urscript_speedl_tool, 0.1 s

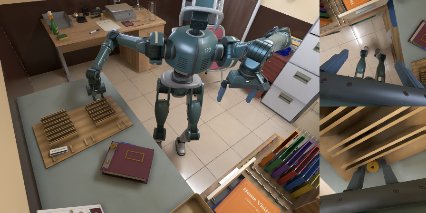R -339 864 847, 0 100 0, -92 0 -39, 38. L 333 469 506, 0 100 0, -100 0 -4, 110. Base. Camera 889, 6 73 69, 100 -8 0

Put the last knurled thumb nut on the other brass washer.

speedl(in_tool([-0.002, 0.001, 0.004, 0.00, 0.00, 0.00]), a=5) # right
rq_move(254) # right
speedl(in_tool([0.000, 0.000, 0.000, 0.00, 0.00, 0.00]), a=5) # left
rq_move(0) # left
set_base([0.000, 0.000, 0.00])
